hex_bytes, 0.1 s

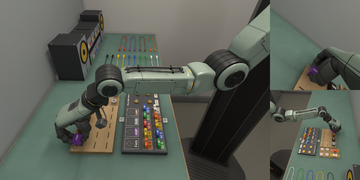R -190 474 315, -2 100 0, -100 -2 -2, 23, tips 20 35 149, 30 78 150, 8 77 150, -13 48 74. Base. Camera 525, 1 63 77, 100 -2 0

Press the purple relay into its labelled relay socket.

7D876377D7FE80080FED6800800800800800800800800800800800800800800800
